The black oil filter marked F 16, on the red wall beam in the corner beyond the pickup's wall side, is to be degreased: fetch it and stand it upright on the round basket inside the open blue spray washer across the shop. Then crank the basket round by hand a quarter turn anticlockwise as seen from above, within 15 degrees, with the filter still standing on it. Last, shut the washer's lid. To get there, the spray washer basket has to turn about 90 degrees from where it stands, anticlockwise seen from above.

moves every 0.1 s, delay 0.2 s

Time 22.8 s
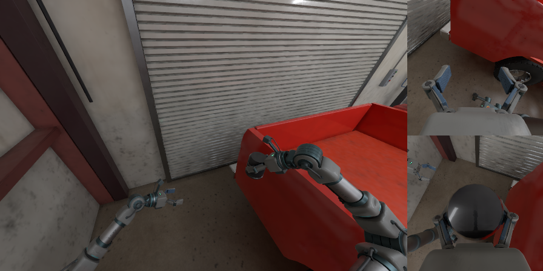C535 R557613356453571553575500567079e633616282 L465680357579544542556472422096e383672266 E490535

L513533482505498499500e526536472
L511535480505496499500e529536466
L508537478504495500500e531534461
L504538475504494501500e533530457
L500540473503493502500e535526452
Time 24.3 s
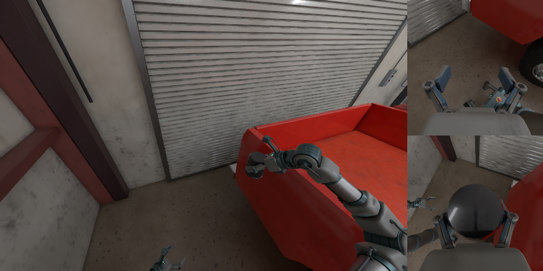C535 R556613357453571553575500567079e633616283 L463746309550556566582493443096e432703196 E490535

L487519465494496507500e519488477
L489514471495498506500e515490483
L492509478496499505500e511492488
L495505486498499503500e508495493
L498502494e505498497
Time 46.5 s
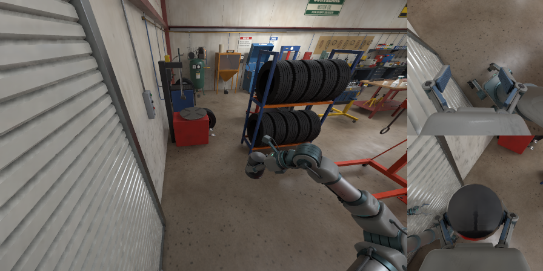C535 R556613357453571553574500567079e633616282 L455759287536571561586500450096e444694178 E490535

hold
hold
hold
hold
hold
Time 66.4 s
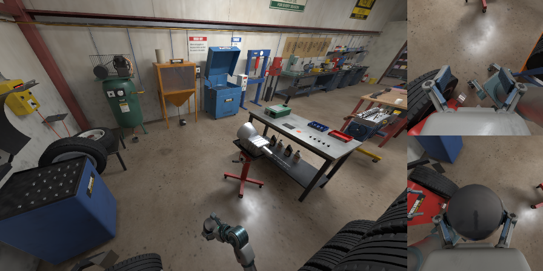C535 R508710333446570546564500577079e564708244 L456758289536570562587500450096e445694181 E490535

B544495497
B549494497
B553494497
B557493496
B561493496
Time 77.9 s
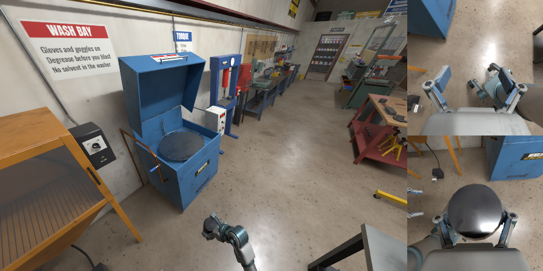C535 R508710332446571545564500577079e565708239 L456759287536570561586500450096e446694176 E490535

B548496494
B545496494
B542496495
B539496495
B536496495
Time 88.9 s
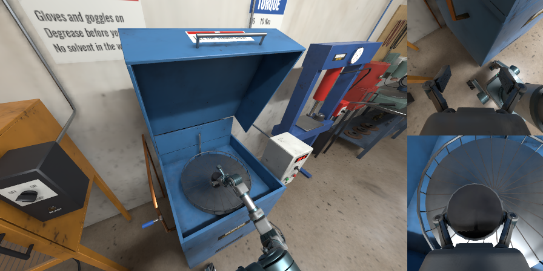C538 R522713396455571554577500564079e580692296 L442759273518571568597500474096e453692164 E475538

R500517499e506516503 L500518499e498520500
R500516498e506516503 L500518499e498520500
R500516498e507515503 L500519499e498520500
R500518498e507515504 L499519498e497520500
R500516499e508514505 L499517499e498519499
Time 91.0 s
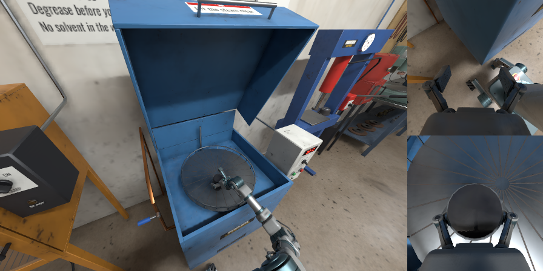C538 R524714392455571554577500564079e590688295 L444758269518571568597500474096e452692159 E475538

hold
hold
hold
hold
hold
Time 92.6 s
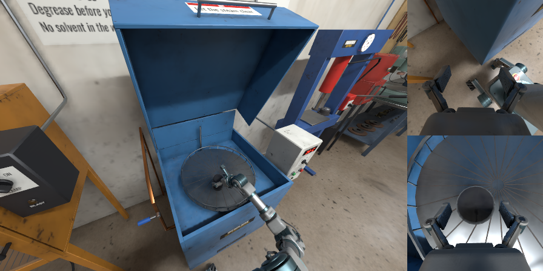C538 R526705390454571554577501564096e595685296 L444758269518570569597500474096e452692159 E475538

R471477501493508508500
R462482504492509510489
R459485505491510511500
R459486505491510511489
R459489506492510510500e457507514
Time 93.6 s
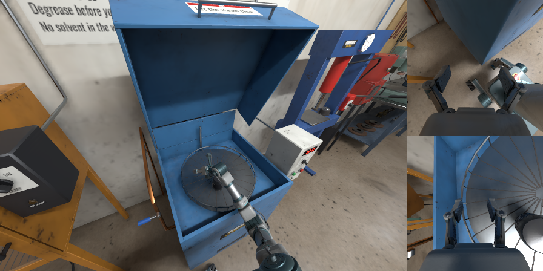C538 R491687395447569549585543531050e564688311 L444758269518571568597500474096e452692159 E475538

R466526521493509509500
R468528522494509509496
R471526520495508508500
R475523518495507507500
R481518514496506506500
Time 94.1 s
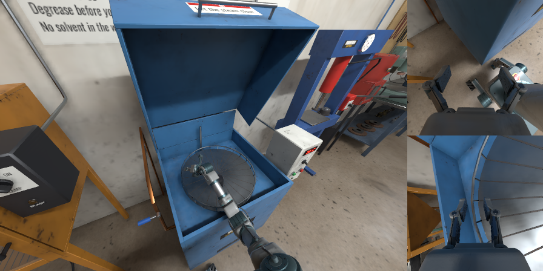C538 R473699405443566548579560512036e545687314 L444758269518571568597500474096e452692159 E475538

R486513510497504504500
R493507505499503502500
R499501502500501501497
hold
hold
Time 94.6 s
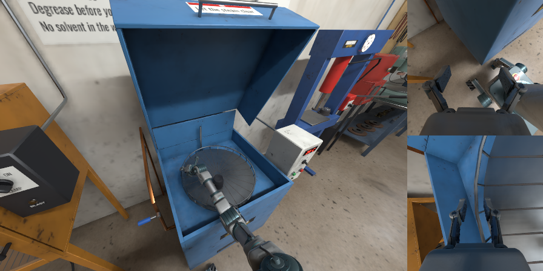C538 R463709412441565549574567500036e534683316 L445758269518570569597500474096e453692159 E475538

R502499499
hold
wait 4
R502499500
hold
hold
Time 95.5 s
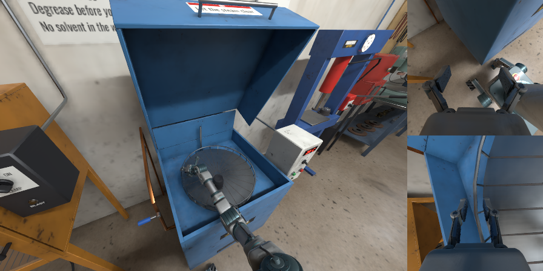C538 R463709412441564548574567501033e535683316 L444758269518570569597500474096e453692159 E475538

hold
hold
Re509497506
Re518493511
Re520490513
Re518489513
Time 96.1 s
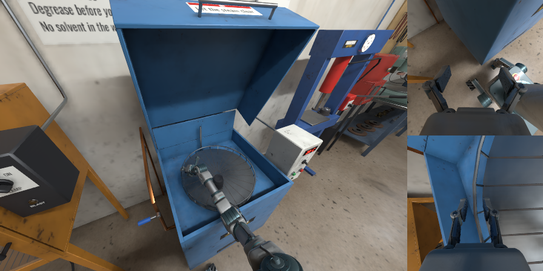C538 R464709413441564548574567501033e536682317 L445758269518570569597500474096e453692159 E475538

R501499499500500500500e517488513
Re516486513
Re513487511
hold
hold
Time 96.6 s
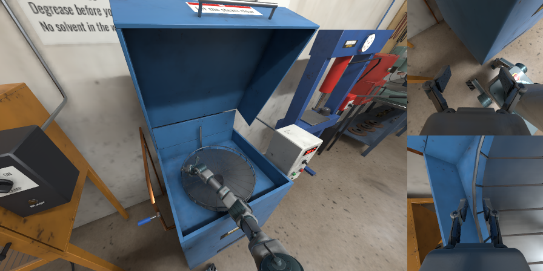C538 R463709413441564549574567500033e547676324 L444758269518570569597500474096e453692159 E475538

hold
R494504503
R488509508
R486511510
R486511510501501500500
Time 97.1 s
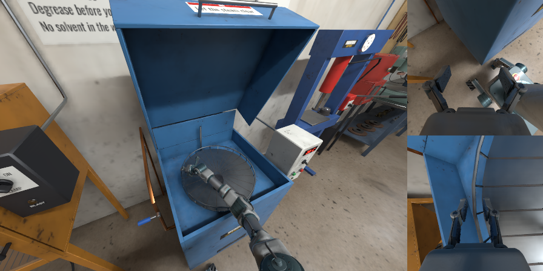C538 R462710413441564549574567501033e547674326 L444757269518570569597500474096e452692159 E475538

R487510509
R490508506
R495503503
R499499500
hold
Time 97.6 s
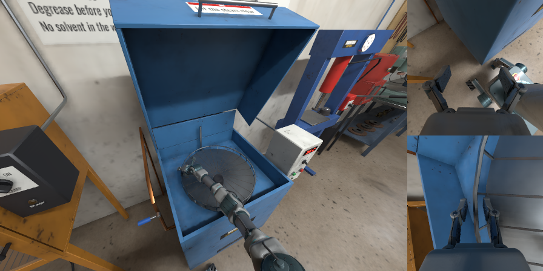C538 R455717419441564549574567501033e534669327 L445758269518570569597500474096e453692158 E475538

R501498499500500500467
hold
R500498499
hold
hold
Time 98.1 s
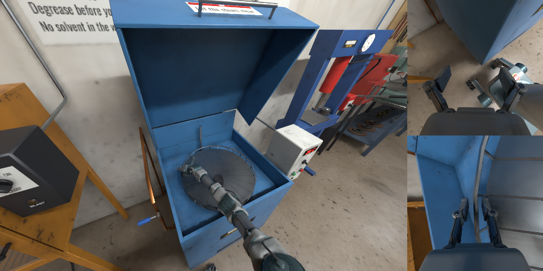C538 R455717419441564549574567501021e533669328 L445758269518570569597500474096e453692158 E475538

hold
hold
hold
R500497485500495500500
R501497470500489500500
R504498458499485500500
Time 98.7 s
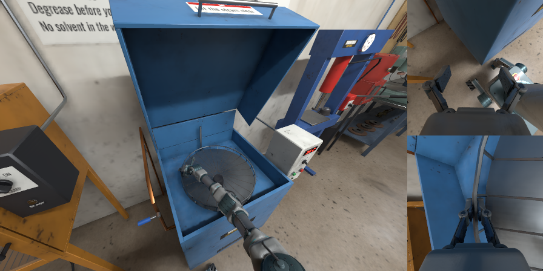C538 R455717419441564549574567501009e532669327 L444757268518570568597500474096e452692158 E475538

R506498453499483500500
R510498453499483500500
R512498454499483500500
R515498456499483500500
R518498456499483500500
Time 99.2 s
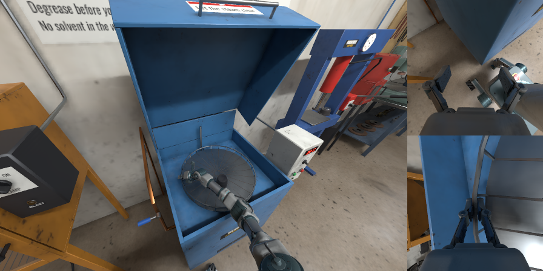C538 R458717399430564532571567521009e550678322 L445758268519571568597500474096e453691157 E475538

R521499458499483500500
R524499459499484499500
R527499461499484499500
R529499463499483499500
R532499465499483499500
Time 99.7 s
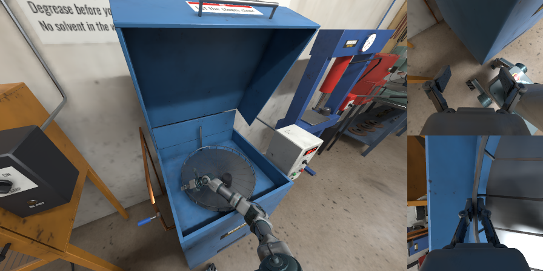C538 R467717378423563508560567543009e567681317 L445758268519570568597500474096e453692158 E475538

R534499467499483499500
R536499470499484499500
R538499472499484499500
R540499474499483499500
R542499477499483499500
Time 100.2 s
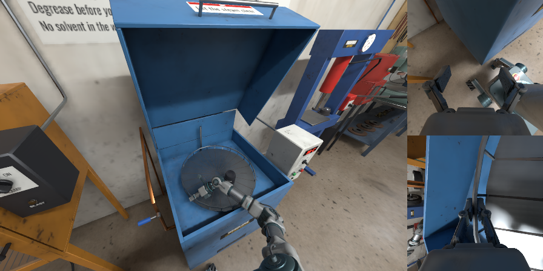C538 R481717363424563485545567559009e581679314 L445758268519570568597500474096e453692158 E475538

R544499480499483499500
R545499483500483499500
R546499486500483499500
R546499489500484498500
R544499493500485499500
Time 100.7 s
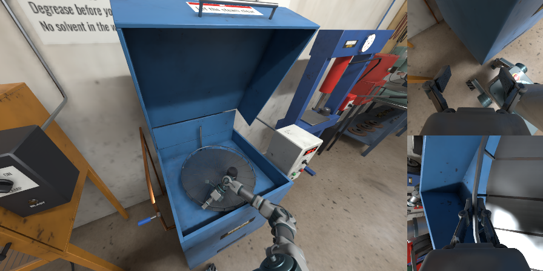C538 R502718351433563461523567570009e592674312 L445758269519570569597500474096e453692158 E475538

R541499495500486499500
R533499498500489499500
R525499499500493499500
R515499500500496499500
hold
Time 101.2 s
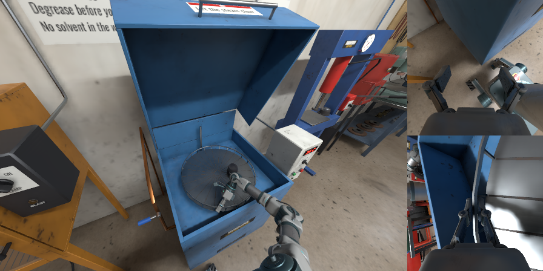C538 R523718346448563443501567574009e597669313 L445758269519570569597500474096e453692159 E475538

hold
hold
R500499499500500500500
hold
hold
hold
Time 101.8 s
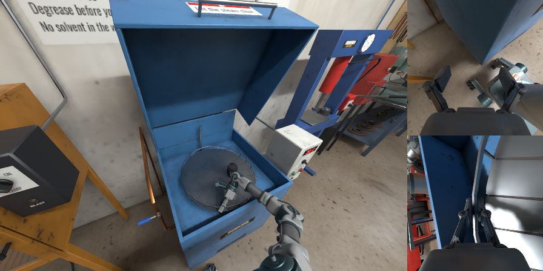C538 R526718346450563441498567574009e597669313 L444758269518570569597500474096e452692159 E475538

R500498499
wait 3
R499498499500500500517
R500498500
R502499501500501499500
R503499500
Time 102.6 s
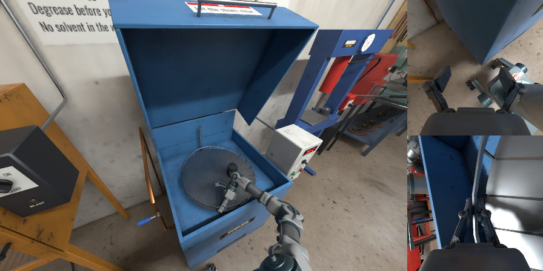C538 R526718346450563441498567574011e597669313 L444758269518570568597500474096e452692159 E475538

hold
R500498499
R500497500
R502488502
R504476505
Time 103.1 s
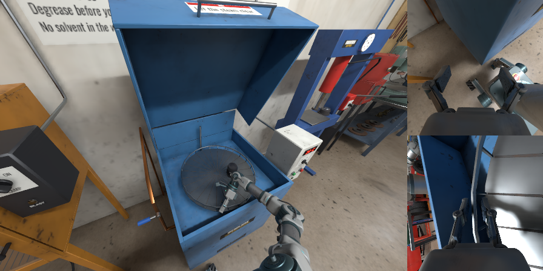C538 R526718347450564441499567574026e597668313 L444758269518570568597500474096e452692159 E475538

R506463508502500500500
R508454510504500500500
R510443511508499500500
R510448511512499499500
R509450512515499500500
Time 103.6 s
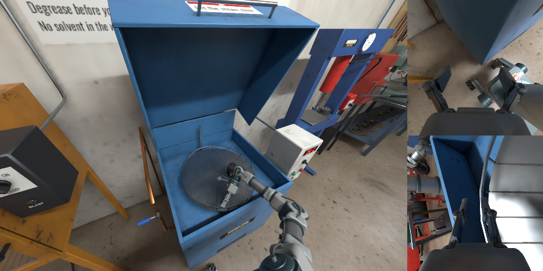C538 R529707349450565443499566575025e601662313 L444757268518571568597500474096e452692158 E475538

R508450513517499500503
R508450513517499500500
R508450513517499500500
R508450513517499500500
R509450513517499500500
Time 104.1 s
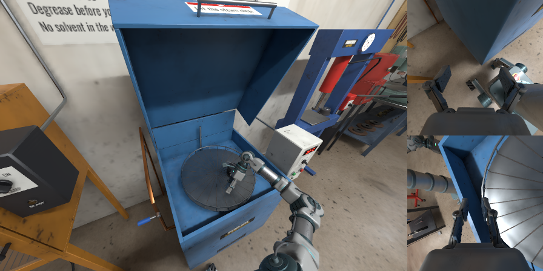C538 R535676358452580464498540592029e609648315 L444758269518570568597500474096e452692159 E475538

R509450513517499500500
R508450512517499500500
R508450513517499500503
R508450513517499500500
R508450513517499500500
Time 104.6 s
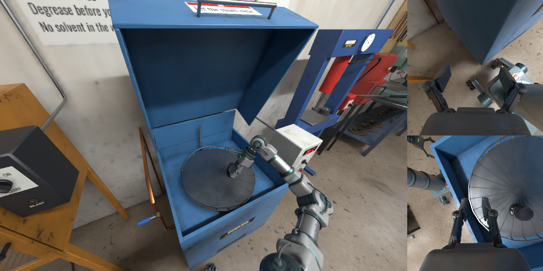C538 R539652365453587489497511599029e611637316 L444758269518570569597500474096e451692159 E475538

R508449512518500500500
R508449512518500500500e498482505
R508449513517499500500e499478504
R509449513517499500500
R508449512518499500503e495484505
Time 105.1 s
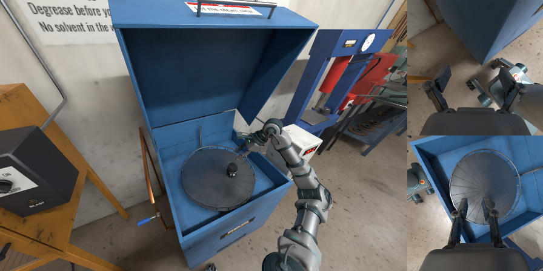C538 R544625372453586518496478597032e610629319 L444757269518570569597500474096e452692159 E475538

R508449513518500500500e495482505
R508449513518500500500e494483506
R508450512518499500500
R508449512518499500500
R508448513518500500500
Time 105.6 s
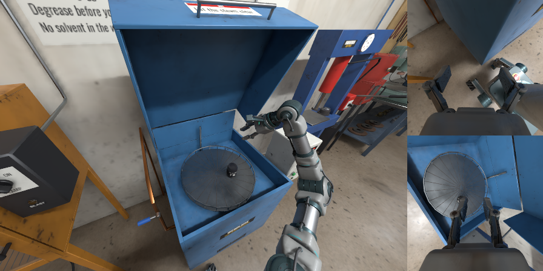C538 R550595381453575546494445583035e606619323 L444758269518570568597500474096e451692159 E475538

R508448512518500500500
R508448512519500499500
R508448512519500499503
R507448512518499500500
R508448512518499500500
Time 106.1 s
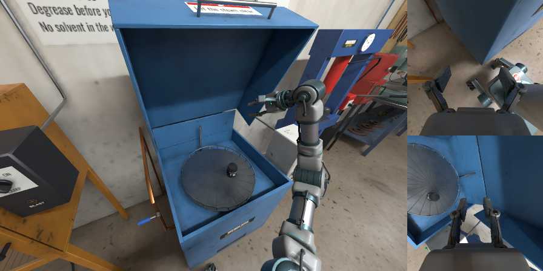C538 R555569387452558566493423563035e599609327 L444757269518570569597500474096e451692159 E475538

R508450512518500500500
R507451511518500500500
R506456510516500500500
R505464508513500500500
R503477505509500501500
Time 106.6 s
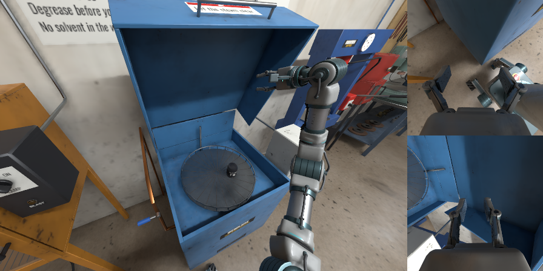C538 R560539395451532581491405531038e593598328 L444757269518570569597500474096e451692159 E475538

R501490501
R500497499
hold
hold
hold
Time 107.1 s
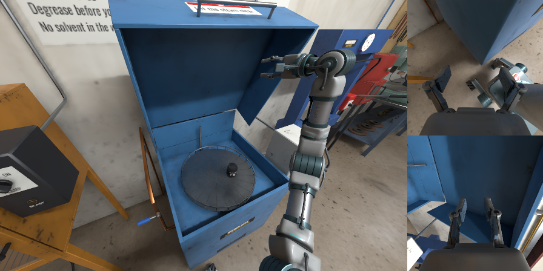C538 R562529398451521585492402519038e590594328 L444757269518571568597500474096e451692159 E475538

R499498498
R498498497
hold
hold
hold
R499496498 L500497499
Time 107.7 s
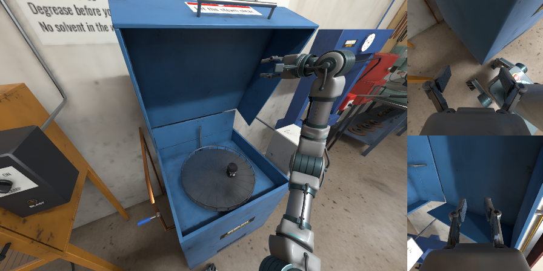C538 R562529398451520585492402519038e590594328 L444757269518570568597500474096e452692159 E475538

R499491497e502493498 L499493499e499495500
R499486497e504487497 L499487500e498489501
R500481496e505482496 L499482500e498483501
R500477497e503478496 L500478499e500480500
R500473498e501474496 L500474499e501479499
R499473499e499474497 L500473499e501479499
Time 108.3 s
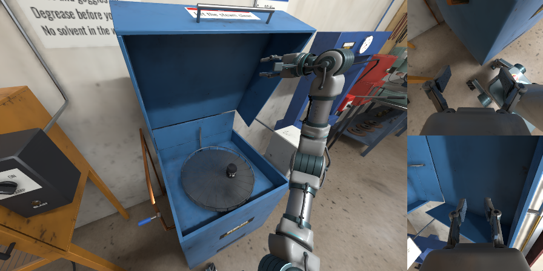C538 R561529398451520585492402519038e591593328 L443757270518570569597500474096e450692160 E475538

R498475498e501477498 L500476499e500480499
R498478498e502480498 L500479499e500481500
R499478498e501480498 L500479499e500481500
R500479498e501481499 L500480499e500481500
R499479498e501481499 L499480499e500481500
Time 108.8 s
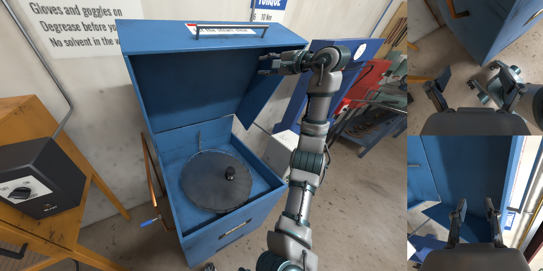C538 R560527401451520585492402519038e590590329 L442756272518571568597500474096e449691161 E475538

R499480499e502481499 L499480499e500481501
R499479498e502481499 L500480499e500480500
R499479498e502480499 L500479499e499480500
R499479498e501480499 L500479499e500480500
R500478498e501479499 L500478499e500480500
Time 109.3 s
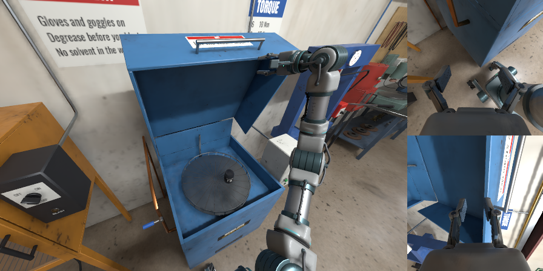C538 R560527402451520585492402519038e590591329 L442756273518570569597500474096e448692162 E475538

R499477498e501479499 L499478499e500480500
R499478498e501480499 L499480499e500480501
R499479498e501481499 L499480499e500480501
R499479497e502481499 L500480499e499480500
R500482497e504483499 L500483498e499481501
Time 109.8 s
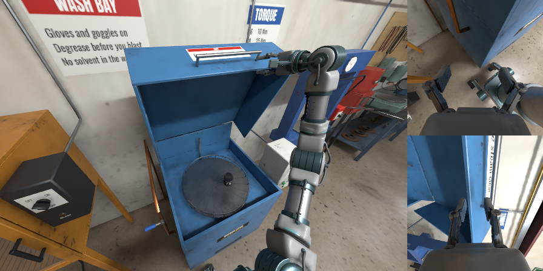C538 R559527403451520585492402519038e590591329 L441756274518571568597500474096e447692163 E475538

R500487498e505488499 L499488498e499484502
R499493498 L499493499e499492501
hold
hold
hold
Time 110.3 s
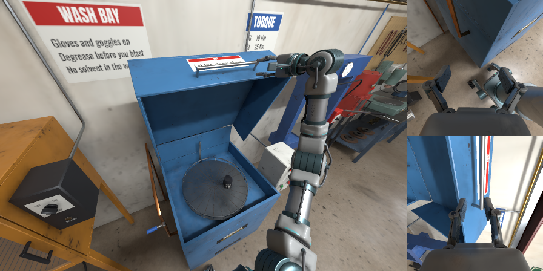C538 R559529403451520585492402519038e592592329 L441758274518571568597500474096e446692163 E475538

hold
R494498507
R487498518
R483498524500500499500
R483498525500501499497
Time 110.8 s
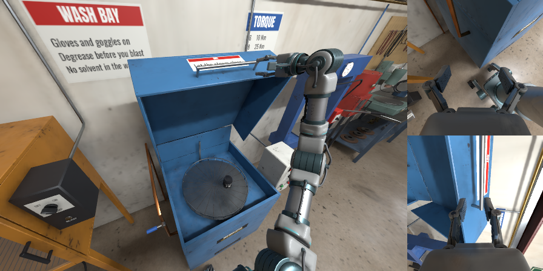C538 R558529405451520585492402519038e591592330 L441757274518570569597500474096e446692163 E475538

R483498524
R485498523
R488498519
R490498514
R494497507
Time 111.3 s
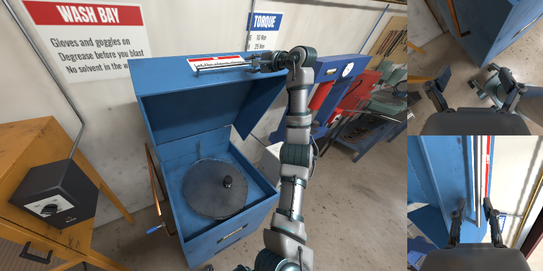C538 R550529419451521585491402520035e580586333 L441757274518570568597500474096e447692163 E475538

hold
hold
R500498497500500500465
hold
hold
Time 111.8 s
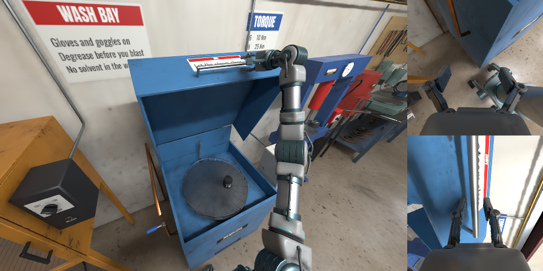C538 R547529424451521585491402519035e576584333 L441757274518570569597500474096e447692163 E475538

hold
R499498497
hold
hold
hold
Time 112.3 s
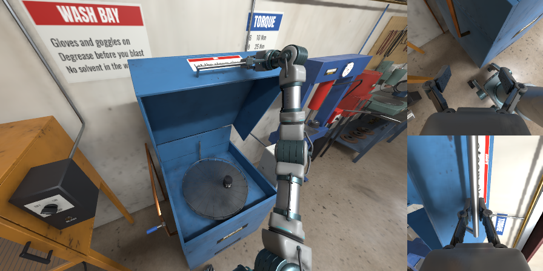C538 R547529424451521585492402520012e576584333 L441757274518571568597500474096e447692163 E475538

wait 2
Re496503503
Re491505506
Re489504506
R499497497e488503505
Re487503505
R499498496e489504505
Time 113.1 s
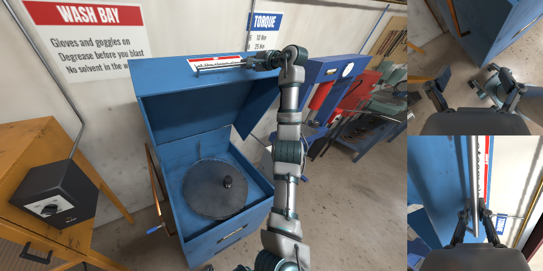C538 R547529423451521585492402520012e573585335 L441757274518571568597500474096e447692162 E475538

R503505487500500499500e500514506
R508514475499500498500
R513523465497500497500
R516528461495499496500
R516531460494499496500 L500499498
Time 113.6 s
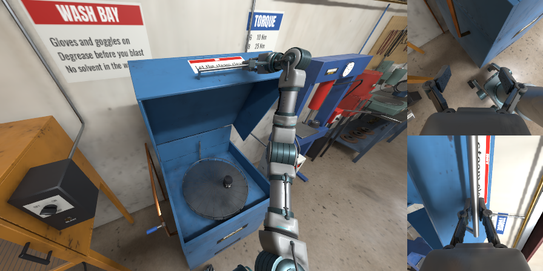C538 R549532419451522585492402520012e572592337 L442757273518571568597500474096e447692162 E475538

R516532460494500496500e526530496
R516534461494500495500
R515534462493500495500e531526487
R515536463493500495500e539521479
R515538464492500494500e548518468
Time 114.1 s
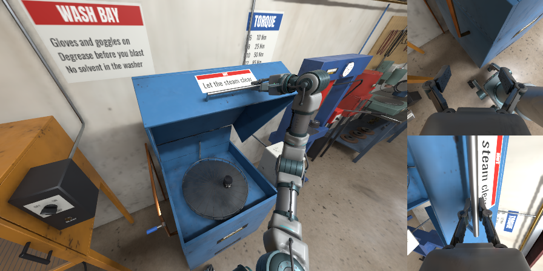C538 R558550399452530582488405528012e588610336 L441757273518571568597500474096e447692162 E475538

R515540465492500495500
R515540467493500495500e536520467 Le501500500
R513539469493500495500e522523477 Le501501500
R511538472493500495500e510526487
R511539473494499495500e505530490
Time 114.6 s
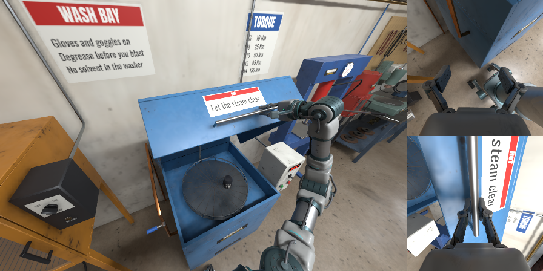C538 R566570382454541579484409538013e610623321 L441757274518570569597500474096e447692163 E475538

R511541473494499495500e504533488
R511543473494500495500e503534486
R511545474494500495500e503535482
R510545475494499495500e504535478
R509545477495499495500e504535474
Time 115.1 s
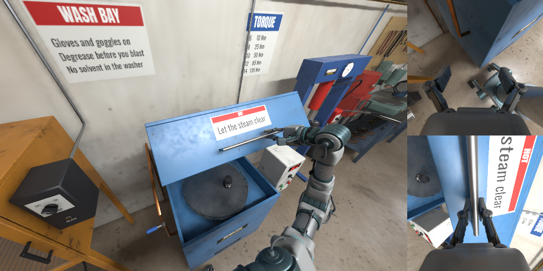C538 R573593368456550575480414546013e613642314 L441757274518570568597500474096e447692163 E475538

R509546478495500495500e504535470
R508546479496500496500e504534464
R508547481496499496500e504533457
R507548482496499496500e503529452
R506549484496499496500e503525446
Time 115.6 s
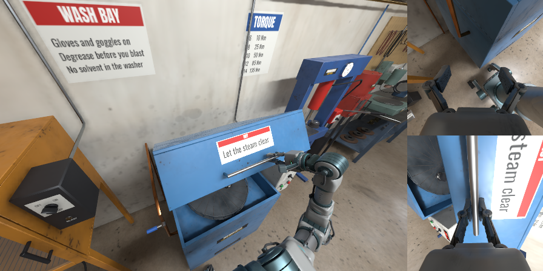C538 R579618357459558570477419554012e614662299 L441757274518570568597500474096e447692163 E475538

R506550485495499496500e504519441
R505550486495499496500e497518446
R505550487496500496500e487522456
R504550489497499496500
R504550490497499496500
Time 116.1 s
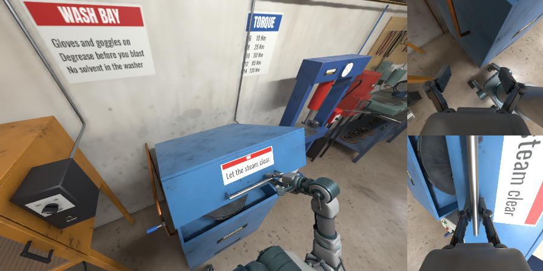C538 R583645349461564567474423559013e613677271 L441757274518570569597500474096e447692164 E475538

R503550492497499497500
R503550493497499497500
R502551494497499497500
R502551496498499496500
R501551497498499497500e475511478
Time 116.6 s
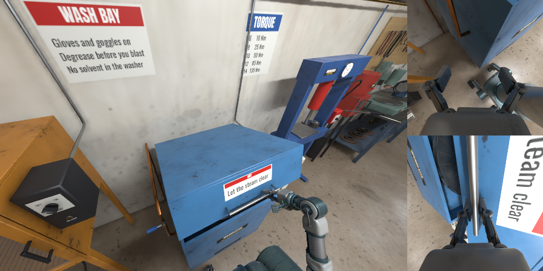C538 R585673344463568563473427562013e600689251 L442757275518570569597500474096e447692164 E475538

R500550499e475510483
R500550500e477508485
R499550502e480507489
R498549503e482507493
R498548504e484506496
